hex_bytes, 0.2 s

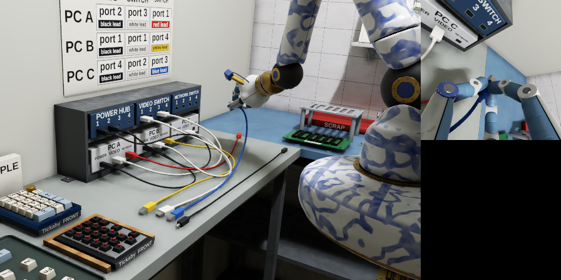R 88 247 1202, -41 46 79, 66 -45 61, 4, tips 0 -13 146, 3 2 141, -11 7 146. Base. Camera 383, 2 29 96, 100 -6 0

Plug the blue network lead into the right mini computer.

8276C597F9EB9186E3F907F380B7F5800800800800800800800800800
